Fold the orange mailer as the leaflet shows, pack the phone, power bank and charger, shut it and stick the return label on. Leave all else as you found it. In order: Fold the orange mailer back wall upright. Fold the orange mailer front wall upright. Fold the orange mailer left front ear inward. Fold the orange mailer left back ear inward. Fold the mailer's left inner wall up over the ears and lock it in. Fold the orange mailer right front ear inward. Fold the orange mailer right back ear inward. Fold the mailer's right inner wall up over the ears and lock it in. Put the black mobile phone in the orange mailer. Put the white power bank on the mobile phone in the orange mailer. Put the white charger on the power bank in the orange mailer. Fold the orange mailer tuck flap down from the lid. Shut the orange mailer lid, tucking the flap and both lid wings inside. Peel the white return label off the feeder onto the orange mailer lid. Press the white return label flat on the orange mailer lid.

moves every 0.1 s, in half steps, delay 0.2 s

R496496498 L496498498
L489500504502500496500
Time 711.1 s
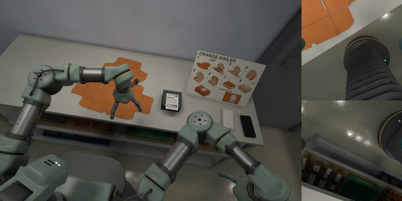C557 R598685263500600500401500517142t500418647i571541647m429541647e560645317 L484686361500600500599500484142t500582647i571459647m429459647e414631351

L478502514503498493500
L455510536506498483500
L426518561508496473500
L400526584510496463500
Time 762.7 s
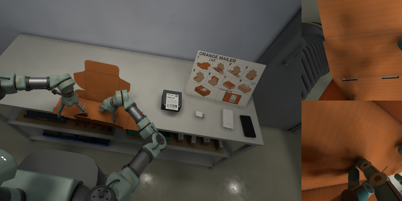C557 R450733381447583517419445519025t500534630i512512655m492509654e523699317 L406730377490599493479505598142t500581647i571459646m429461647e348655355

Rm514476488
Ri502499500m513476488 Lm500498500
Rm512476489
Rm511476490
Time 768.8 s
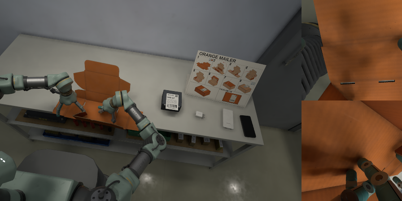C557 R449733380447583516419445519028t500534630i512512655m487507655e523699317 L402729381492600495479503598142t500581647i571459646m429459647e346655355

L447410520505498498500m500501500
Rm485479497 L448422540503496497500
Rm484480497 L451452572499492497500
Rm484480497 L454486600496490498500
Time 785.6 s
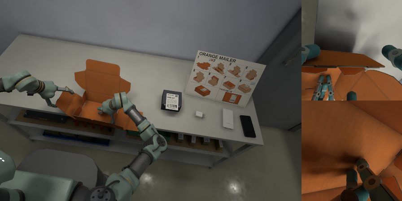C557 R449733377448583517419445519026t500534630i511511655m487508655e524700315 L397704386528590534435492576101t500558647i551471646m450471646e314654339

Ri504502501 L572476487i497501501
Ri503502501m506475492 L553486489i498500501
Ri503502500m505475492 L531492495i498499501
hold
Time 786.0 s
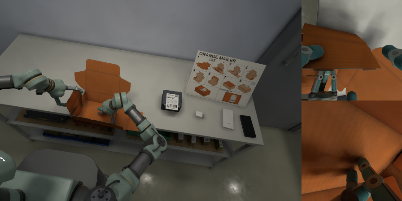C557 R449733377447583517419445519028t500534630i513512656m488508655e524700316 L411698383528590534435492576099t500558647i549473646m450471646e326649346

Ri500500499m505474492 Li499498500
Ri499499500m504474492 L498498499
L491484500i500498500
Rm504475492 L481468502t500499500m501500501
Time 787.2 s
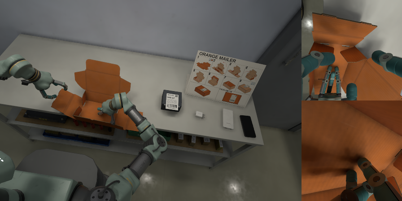C557 R449733377447583517419445519029t500534630i513512656m486508655e524700315 L392694386527594519447498585053t500539645i528484644m471483645e317644341

Rm501475493 L401548518480530504500i502499500
L435532512486520502500
L469516505493510501500i501500500m500499500
hold
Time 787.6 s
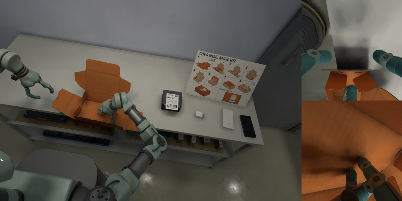C557 R449733377447583517419445519029t500534630i513512656m486507655e524700315 L370705390526596498465511593069t500543647i537479646m463479647e311648337

Rm500476493
L503498499
hold
hold
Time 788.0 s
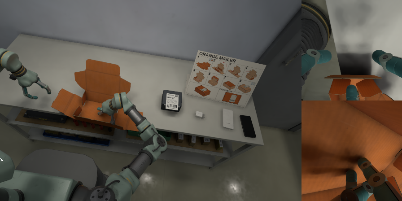C557 R449733377447583517419445519029t500534630i513512656m486507655e524700315 L368706390526596495468513594070t500543647i537479646m463478646e311649336

Rm502475493
Rm500475494
hold
Rm501475493
Rm500476494
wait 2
R494522495
R486510496
R482492496
R486470496m500480495
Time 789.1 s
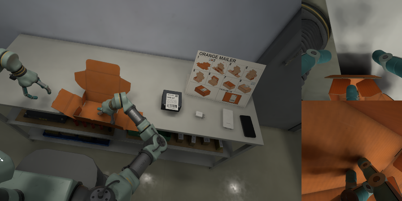C557 R448733377448584516418445519029t500534630i513512656m486506655e524699315 L368706390526596495468513594070t500543647i537479646m463478646e311649336

R505444498493502501500m500485496 L503498499
R529424498493502506500m502492497
R574428501490506513500m500515504
R616450503486510520500m500521505
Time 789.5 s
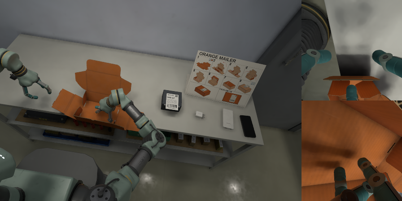C557 R447727377448584513418447521033t500534630i513512656m484486650e522696318 L368707391526596495468513594070t500543647i537479646m463478646e310649336

R652468509483514527500m499519504
R668474509482514529500
R668476509480514528500
R653476507481512527500e539474474
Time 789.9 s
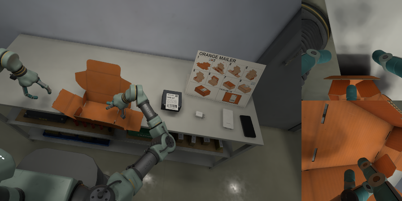C557 R466718378439579510427439531029t500534630i513512656m485506655e532691313 L368706391526596495468513594070t500543647i537479646m463478646e310649336

R619482504485508522500m500501500
R581486502489506515500
R541492501
hold
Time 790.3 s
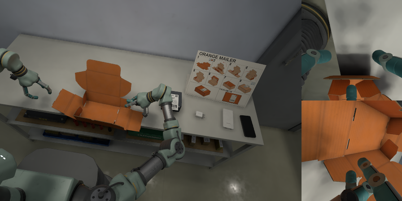C557 R492715380428569506439433542030t500534630i513512656m485508655e541687307 L368706391526597495468513594070t500543647i537479646m463478646e310649336

R501498498500500500500
hold
hold
Rt500499501
Rt500485512i509505501m491505502
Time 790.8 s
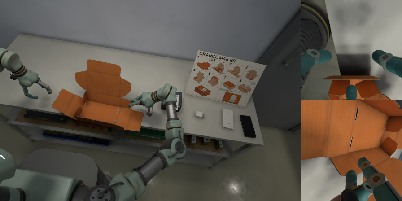C557 R495714380427568506441432544030t500534630i513512656m485508655e542685307 L368706391526596495468513594070t500543647i537479646m463478646e310649336

Rt500454524i525512501m479513502
Rt500425524i543521497m461523498
Rt500406506i548524491m456526492
Rt500433495m468519491
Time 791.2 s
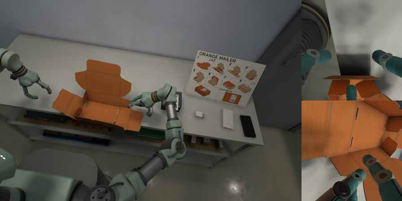C557 R495714380427568506441432544030t500504649i527519657m472516657e542685307 L368706391526596495468513594070t500543647i537479646m463478646e310649336

Ri520510492
Rt500486495m489507495
Rt500492497i504502498m493504497
R497498497
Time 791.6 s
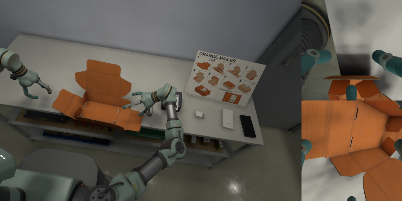C557 R495714380427568506441432544137t500424649i568540648m435538649e542685307 L368706391526596495468513594070t500543647i537479646m463478646e310649336

R489502499
R475506502 L500500496
R455514506 L501512494
R444518507 L500532491
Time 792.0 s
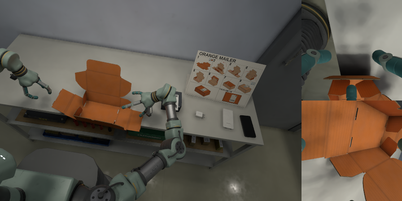C557 R494715380427568506441432544142t500418647i571541647m429541647e542686307 L368706391526597495468513594070t500543647i537479646m463478646e310649336

R448524507 L500560491
R463526505 L503580493
R479528502 L517570492
R487524500 L530544492t500503500i502498500m497499500
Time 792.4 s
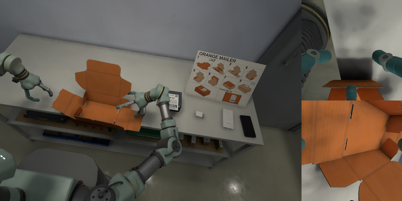C557 R485718382427568506441432544142t500418647i571541647m429541647e538689309 L368713390526596495468513594070t500543647i537479646m463478646e310651336

R494522499 L539508492500500491500
Rt500499499 L539490492496500480500t500504500i503498500m496498500
L541490492493502464500t500508500i507496501m486493501
L543494493489502451500t500502500i503498500m488493501
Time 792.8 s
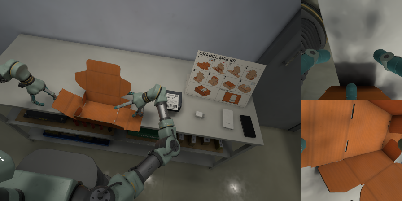C557 R484720382428569505439434544142t500419647i571541647m429541647e537690310 L372720388529596495468514594070t500545647i539478646m467481646e311657337

L551494490489500447500t500508500i508495500m480489500
L562490489491500447500t500503500i503498500m488493499
Rt500497499 L569486488492500455500t500511500i509495500m486492499
L573492485493500462500t500505500i504498500m494497499
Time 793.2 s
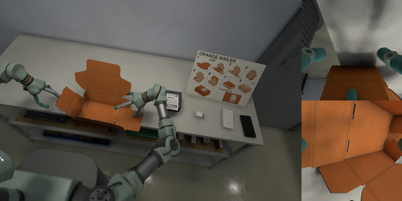C557 R484720382429570505439435546142t500420647i571541647m429541647e536689311 L381718387555583490475528593091t500553647i545474647m451472647e309663335

R495516497t500496499 L576498484493500468500t500511500i510494500m489494499
Rt500496499 L576502484494500471500t500504500i504498500m495497499
Rt500496499 L576504484496500476500t500511500i510495500m489493499
R495516496506498507500 L575506486498500481500t500502500i503498500m496497500e525530512
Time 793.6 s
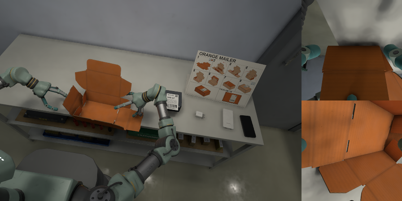C557 R484720382429570505439435545142t500420647i571541647m429541647e536689311 L394717385572568486483537591113t500563647i553469647m440466646e310671335

R495514491513496510500t500495499 L573508485499500488500t500504500i504497500m495497500e528522515
R499512484523492513500 L568510487t500499500i499500500m502501500
R500508476533490515500 L554510488500500500500m503502500
R500508471541486517500t500495498 L539508492500500504500t500496500i498502500
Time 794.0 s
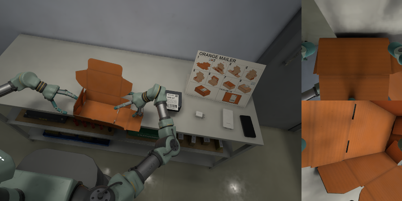C557 R484720382428570505439434543142t500419647i571541647m429541647e537690310 L407718382579559485487540591125t500568647i558466647m435462646e314676337

R499508469543484517500 L525508494501500507500i497502500m506503501
R499510469542480519500t500494497 L519506498502500510500i497502500m506504501
R500512471540480518500 L517506497502500510500i497502500m506503501
R498512475536478517500 L514504498502500510500t500499500m506503501
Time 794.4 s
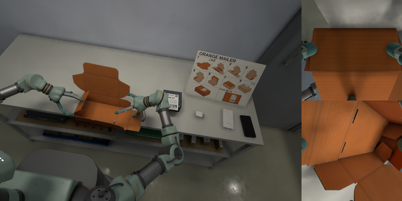C557 R484718377424564513440424524142t500420648i571541647m429540647e541694303 L413719381578561485486540591117t500564647i556468647m439465646e318678339

R497514479531480514500t500492497m501502500 L510504498t500499500m505503501
R495514482527484513500t500490496 Lt500498499m504502500
R494514489519488511500 Lt500499500i496502500m505503501
Rt500489495 Lt500491501i485508500m514509501
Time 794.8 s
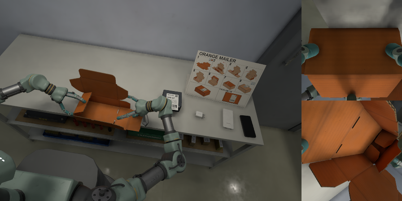C557 R485718373420557516442418502142t500422648i571541647m428540647e544697296 L416720380575564486485538591110t500563647i554469647m444468647e320676341

R492514498t500487495 Lt500483500i476514498m524514499
Rt500487495 Lt500501500i503498500m500500499
Rt500486495 Li508493499m492495499
Rt500486494m501501499 Lt500510499i513490499m487492499
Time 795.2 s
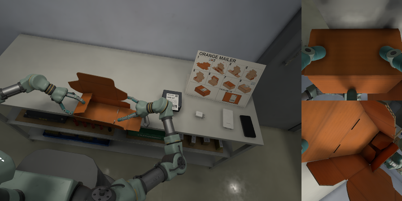C557 R485718372418555516444417496142t500422647i571541647m429541647e545698294 L415721380575564486485538591084t500552647i543477647m457476647e320676341

Li506496499m491495499
Rt500485494 L500498500t500499500i499500500m496498500
Rt500485494 L500500500501498507500i497502500m499499500
Rt500484493 L502502501502498514500t500496500i498501500m499500500
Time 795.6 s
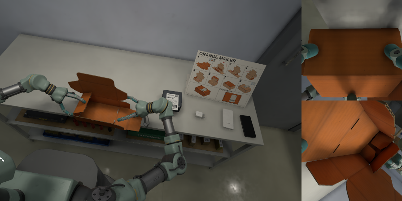C557 R485717372418555516444417496142t500421647i571541647m429541646e544698294 L416721380575564486484538591110t500562646i554468646m445468646e320676341

Rm501501501 L506504501505500522500i497502501m505503501
Rt500484493 L507504499504500528500t500497500i496502501m506504501
Rt500484493 L507506499505500531500i495503500
L506508501505500533500m506504501
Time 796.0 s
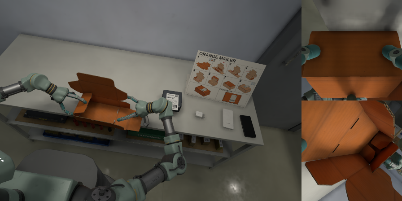C557 R485717372418555516444417496142t500420647i571541647m429541646e544698294 L416721381570571488481535592105t500558647i551470647m444467646e321674342

Rt500483493 L506510501505500531500t500499500i496502500m509506501
L506510501506500529500t500504500i497502500m505504500
Rt500483492 L504512500505500527500t500503500i500501500m504503500
Rt500483490 L503514499504500524500t500495500i493505499m506504500
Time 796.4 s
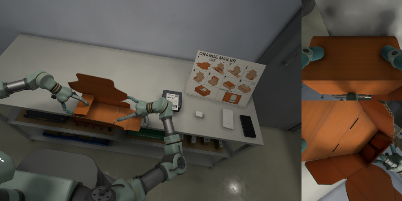C557 R485717372418555516444417496142t500420648i571541647m429542647e544698294 L417723381555583490475528593097t500557647i546473647m449470647e326668346

Rt500482490 L503514499503500523500
L503516499503500523500t500493500i492504500m508505501
Rt500482491m500499500 L503516499503500521500i496502500
L503516499503500521500m505504500
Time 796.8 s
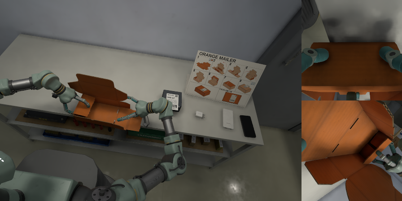C557 R485717372418555516444417496142t500419647i571541647m429542647e544698294 L417725380543590492471522593088t500553647i540477646m452471646e331663349

Rt500482491 L502518501504500520500t500493499i494503499m508505499
L502516501503500517500i494503499m508505499
L500516500504500515500t500493499i493504499m508505499
L500514500503500512500t500494500i493504500m507505500
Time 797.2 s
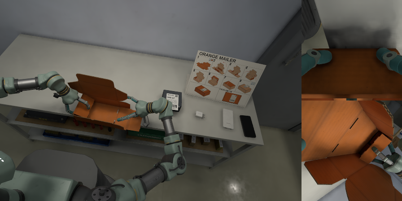C557 R485717372418554516444417496142t500419646i571541647m429541646e544698294 L417728380532595494469516594075t500548646i535480646m459476646e336660351

L498512499502500510500t500494500m507504500
Rt500481491 Lt500494500i494503500m506504500
Rm501500501 Lt500495499i493503499m506504499
Rt500482492 Lt500500501i505496501m500501501
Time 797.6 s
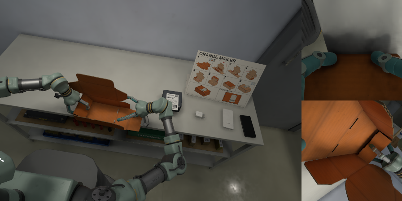C557 R485717372418554516444417496142t500419646i571541647m429541646e544698294 L416730381525597496468512594060t500540646i530484646m465479646e340659353

Li507494501m500500501
Lt500501501i504496501m499500501
L501504503499500506500t500499500i498500500m501501500
Rt500482490 L502510505501500516500t500488497i484510495m515508496
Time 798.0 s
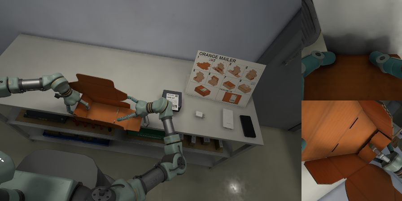C557 R485717372418554516444417496142t500419647i571541647m429541647e544698294 L416731381525597496468512594062t500539647i533481646m465480646e340659353

L501514507504500524500t500479493i472516489m527515490
Rt500482490 L504514506504500524500t500475490i469518484m531519485
L504508506505500518500t500482492i476512487m523514488
Rt500481491m501500500 L504504502502500510500t500483494i478508490m520513490
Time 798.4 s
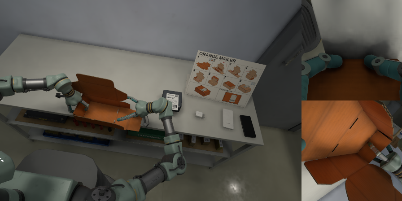C557 R485717372418554516444417496142t500419646i571541647m429541647e544698294 L416733381515599497467508594031t500526643i520492642m480487642e344658354

L502502501502500505500t500483494m519514491
Lt500484494i482503492m518514491
Rt500482491 L503500499t500484493i482503491m518513490
L503498499t500487495i485502493m513510493
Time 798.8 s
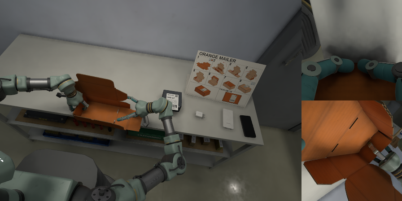C557 R485717372418554516444417496142t500418646i571541647m429540647e544698294 L415733382509600498466504594012t500517641i510501638m488490640e348656355

Rm501501500 Li484502493m514510492
L503498499499502497500t500487494m515511491
L500498500t500486493i484503491m517512489
L500498500t500485494i484503492m517512490
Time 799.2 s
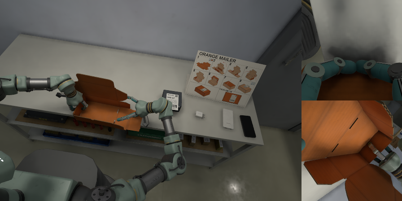C557 R485717372418555516444417496142t500418646i571541647m429541647e544698294 L415733382508600499466504594007t500514642i507503639m490491641e348656355

L500498500t500485493i483503491m518513489
L500498500t500486493i484503491m517513489
Lt500488493i486502492m515512490
L500500500499500497500t500485491i482504488m520514486
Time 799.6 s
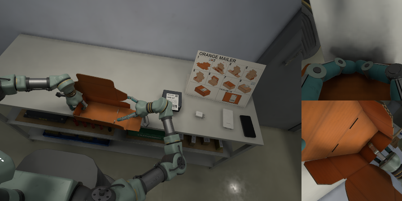C557 R485717372418554516444417496142t500418646i571541647m429541647e544698294 L415733382509600498466505594006t500513643i506503640m490491642e348656355

Lt500484490i481505487m521515485
Lt500482490i480505487m522516485
Rt500482492 Li480505486m522516484
Rm500501500
hold
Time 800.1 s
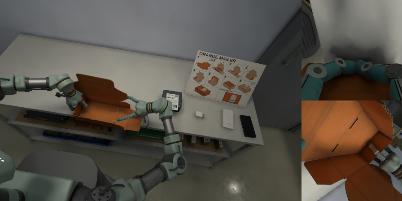C557 R485717372418555516444417496142t500418647i571541647m429541647e544698294 L415733382510599498466505594006t500512643i506503640m490491643e347656355

hold
Rt500481490m501500500 L500500500500502491500t500485491i482504488m520515486
Rt500481489 L499500502497502483500t500489494i486502492m515512490
L498500504495502473500t500491496i489500495m512510493
